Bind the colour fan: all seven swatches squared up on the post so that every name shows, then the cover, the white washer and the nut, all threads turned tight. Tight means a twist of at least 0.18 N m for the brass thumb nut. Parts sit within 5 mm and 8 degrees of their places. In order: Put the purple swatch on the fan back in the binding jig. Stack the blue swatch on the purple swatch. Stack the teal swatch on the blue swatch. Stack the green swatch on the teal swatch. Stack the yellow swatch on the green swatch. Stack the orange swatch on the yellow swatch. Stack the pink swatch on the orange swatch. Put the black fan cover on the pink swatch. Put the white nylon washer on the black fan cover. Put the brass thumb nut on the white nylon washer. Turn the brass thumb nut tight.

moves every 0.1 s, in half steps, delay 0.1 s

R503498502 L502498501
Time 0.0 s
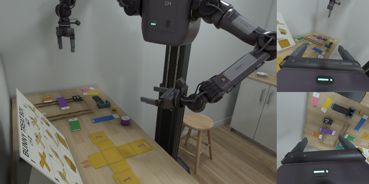C522 R397561551500600500580500440110e440458603 L516587461415507553552490585110e630526450

B500501498
B501504492
B503508484
B505512476
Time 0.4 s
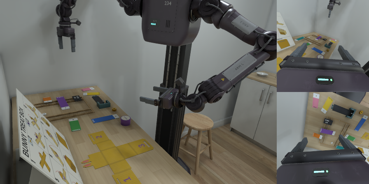C522 R397561553500600500579500438110e441458604 L515587461416507554554490584110e630526448

B506515468
B507518460
R503498499 B509522454
B510525448
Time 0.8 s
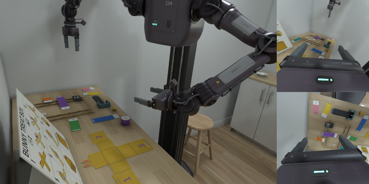C522 R403561562500600500572500430110e450458608 L509587458423507563562490578110e623526435

B511527442
B512529436
L503500499 B514532431
B515534427
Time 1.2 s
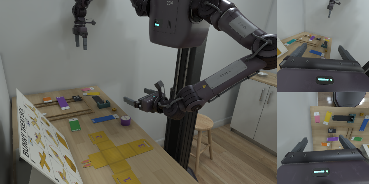C522 R414561578500600500558500418110e468458614 L500587455436507576575490565110e608526413

B515535424
B515536422
B516537420
B517538419
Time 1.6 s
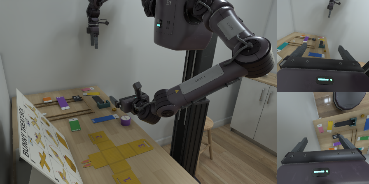C522 R432561593500600500537500407110e493458616 L487587454455507589589490545110e582526388

B517538419
B516538419
B516537420
B516535423
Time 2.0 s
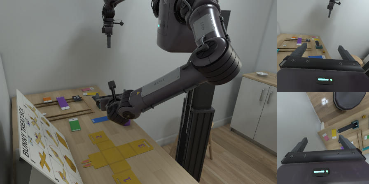C522 R455561605500600500512500401110e519458612 L473587457479507598597490522110e549526369

B515534426
B514532430
B513530434
B512528439
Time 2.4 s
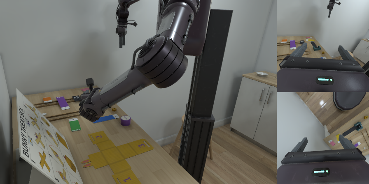C522 R478561610500600500490500401110e542458602 L462587462501507600600490499110e516526359

B510526445
B509523451
B508520458
B506517465
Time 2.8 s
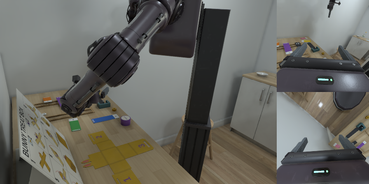C522 R495561611500600500473500404110e558458592 L455587467518507598598490483110e489526357

B505513473
B503509480
B502505488
hold
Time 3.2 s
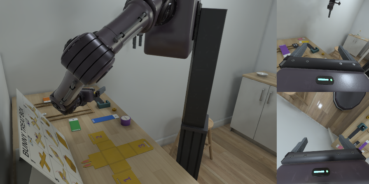C522 R502561610500600500466500406110e565458586 L451587470525507596596490475110e476526358

hold
hold
hold
hold
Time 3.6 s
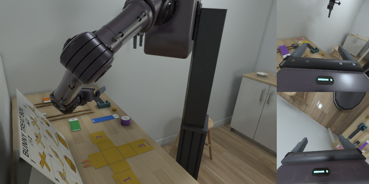C522 R503561611500600500466500406110e565458585 L452587470526507596596490475110e475526358

L498500499500498500460
L487510513496494502460
L470520530489488505460
L451530547484480506500
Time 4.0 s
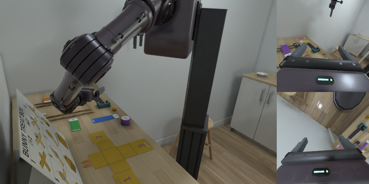C522 R503561610500600500466500406110e565458585 L449589473522510597597491479110e475527358

L440538556481476506460
L434542561479474505500
L433544563478472504500
L434544561476470503500
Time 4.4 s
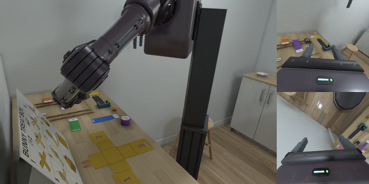C522 R503561611500600500466500406110e565458585 L436598486504524597600493497064e472534365

L432544560474470502500
L432544560474472502500
L432546560476472500500
L432546560477472499500
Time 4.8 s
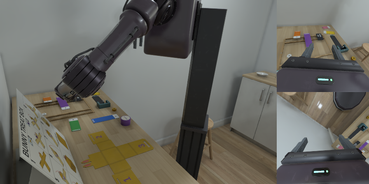C522 R503561611500600500466500406110e566458585 L420608500483541589598496520064e467543377

L435544560476472496500
L435544560476472496500
L434546557477474494500
L440550553478474493500
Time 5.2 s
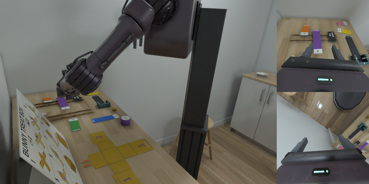C522 R503561611500600500466500406110e566458585 L405618514468557576592498540064e462549396

L447554546480478494500
L464550531486484495500
L483540515492490497500
L496522502
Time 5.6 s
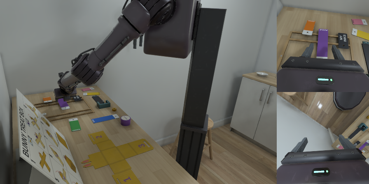C522 R503562611500600500466500406110e566458585 L395630524461567563585500553064e460551419

L499504497
hold
hold
hold
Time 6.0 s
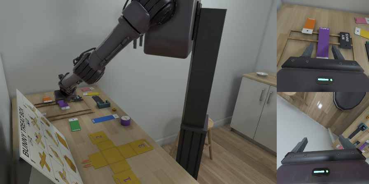C522 R503561611500600500466500406110e566458585 L394632524460568562584500554064e460551423

hold
hold
L503496495
hold
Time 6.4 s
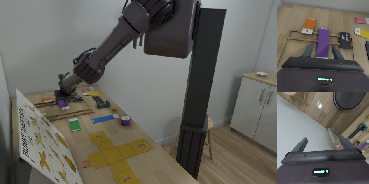C522 R503562611500600500466500406110e566458585 L394632524460568562584500554064e460551423

hold
hold
L501498498
hold
hold
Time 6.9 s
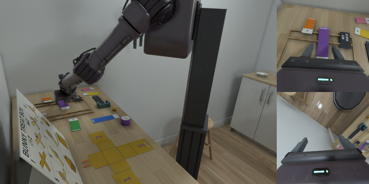C522 R503561611500600500466500406110e566458585 L395631524460568562584500554064e460551423

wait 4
L502498497
hold
hold
L499508502
L498520506503502499500
L499520509
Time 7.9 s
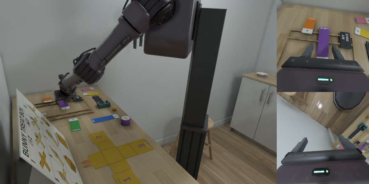C522 R503561611500600500466500406110e566458585 L394632524460568562584500554064e460551424

L498512506
L499504502
hold
hold
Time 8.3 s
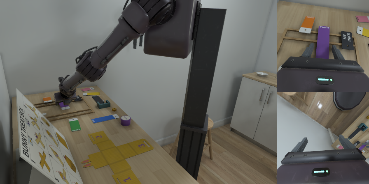C522 R503562611500600500466500406110e566458585 L394636526461567563585499553064e461550429

hold
hold
hold
L504498498500500500469
hold
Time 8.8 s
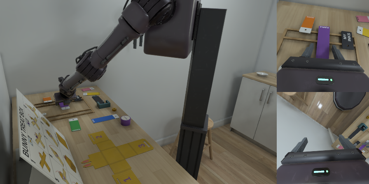C522 R503561611500600500466500406110e566458585 L394636526461567563585499553064e461550429

L502498497
hold
hold
hold
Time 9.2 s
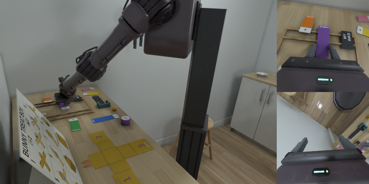C522 R503561611500600500466500406110e566458585 L394636526461567563585499553045e461550429

L504488498
L508468498
L524456500498500499500
L549450499497500498500
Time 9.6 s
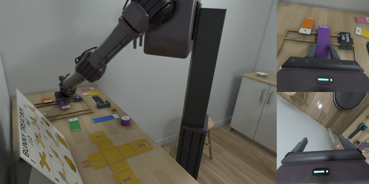C522 R503562611500600500466500406110e566458585 L394633526461567563585500553044e460550426

L572458501497502498500
L585474503497502498500
L591488504495502497500e521518476
L593496505495504497500e523520484
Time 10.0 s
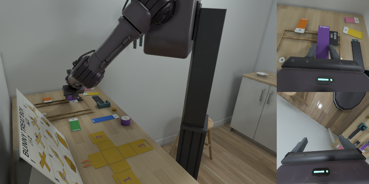C522 R503561611500600500466500406110e566458585 L409625526462570561585500553044e461552415

L590498506495504497500
L586498505495502497500
L571498502
L555500501498502499500
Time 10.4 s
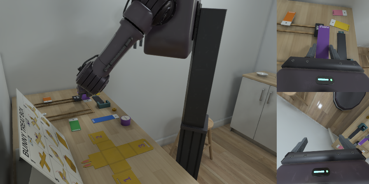C522 R503561611500600500466500406110e566458585 L428624528466573559586500551044e466556411

L534500499498502499500
hold
hold
L501498498
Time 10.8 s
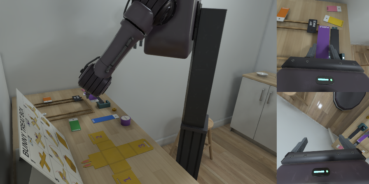C522 R503561611500600500466500406110e566458585 L436624528467574558586500550044e467557411

hold
hold
hold
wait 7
L515498513
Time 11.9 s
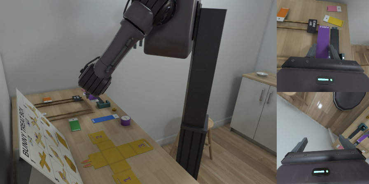C522 R503561611500600500466500406110e566458585 L436624528467574558587500550044e467557411

L532500531
L541502543
L543504544
L535504534
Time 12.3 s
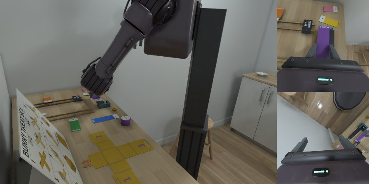C522 R503561611500600500466500406110e566458585 L442625534467574558587500550044e469558416

L522506517
L509506504500500500500
L504506498
L501506498
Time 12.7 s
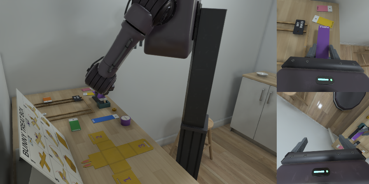C522 R503561611500600500466500406110e566458585 L447626540466574558586500550044e470559421

L503506499
L501510498
L502516497
L502522497
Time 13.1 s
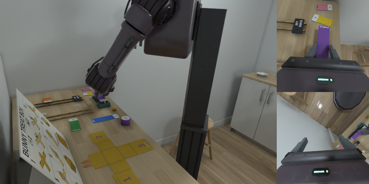C522 R503561611500600500466500406110e566458585 L447629540467574558587500550044e471559422

L499526497
L499526497e513506513
L502522497
L502516497
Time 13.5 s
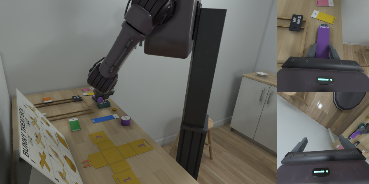C522 R503561611500600500466500406110e566458585 L447634540467574558587500550044e472560424

L501508498
hold
hold
R502498497500500500460 L501498498500500500515
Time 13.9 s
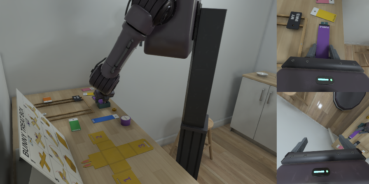C522 R503561611500600500466500406110e566458585 L447637540466574558586500550044e473560425

R502498497500500500460
R502498497500500500460
hold
hold
R502498497500500500462
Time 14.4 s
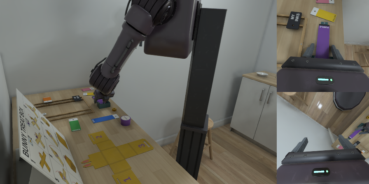C522 R503561611500600500466500406100e566458585 L447637540466574558586500550059e473560425

hold
hold
hold
hold
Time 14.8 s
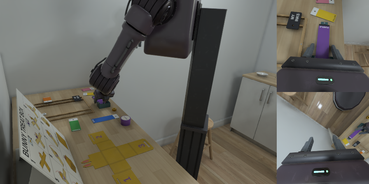C522 R503562611500600500466500406062e565458585 L447637540467574558586500550059e473560425

R502500494502498501500 L501494496
R500512478501482503500 L502474494
R501528460498462506500 L500450490
R500544440498442511500 L494426477500502500500
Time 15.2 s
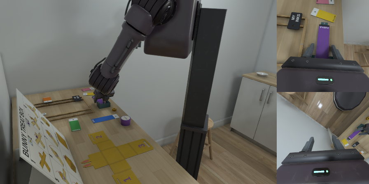C522 R503563609499600500471500404062e566458585 L447635540467574558587500550059e473560423

R497556426497428512500 L490412462500504500500
R498562418498422513500e493514510 L486416442502506501500
R499564417501420516500 L481426429502506501500
R499562417503420517500 L477436417502508501500e494480416
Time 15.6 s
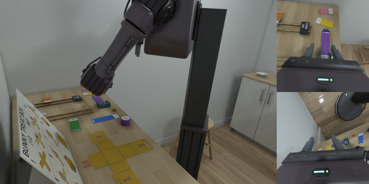C522 R502575595492600495522497403062e567461586 L445617532468574559588500548059e468557411

R497562416505420518500 L476442411502510501500
R496562417506420519500 L477446409501508498500
R494560416506420519500e483554525 L478446412501508498500
R491558414509418518500 L479446410502510501500
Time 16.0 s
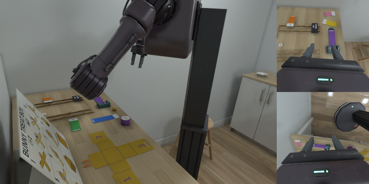C522 R501589576483598491574507434062e565468590 L440604513471573562591500542059e466551391

R488556414513418521500 L477448409502510501500
R486550418513422523500 L477450414503508499500
R487546423513428523500 L480452419503508499500
R484544421516426523500e562660480 L479450418500508500500
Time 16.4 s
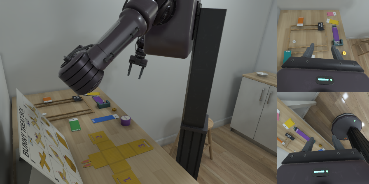C522 R498602558475596486597523489062e566487595 L434592494475572565593500536059e466539374

R478546415517422524500e555664462 L477446414500508500500
R471542408520420528500 L478448412503508499500
R468540405522420527500 L478450415503508499500
R462536406524422529500 L481458429502508501500
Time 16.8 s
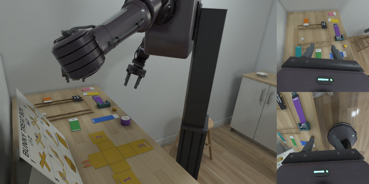C522 R493613540467593482580538547062e576519588 L429581476479571567595500530059e470522359

R458530409526422530500 L486468449502506501500
R455526409527424531500 L493482471
R452522411527428531500 L500492490
R452520411529428532500
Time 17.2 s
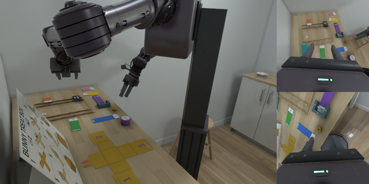C522 R483620519459589478531536588062e573539578 L426574464481571568596500526059e475510352

R452522411529428532500
R454526418529434532500
R458532423527440531500
R471536444523456523500
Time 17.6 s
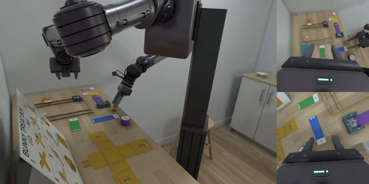C522 R472626500452584474474515595062e563552570 L426574464481571568596500526059e475510352

R483536469514474515500
R495524487505488506500
R501508496501496503500
hold
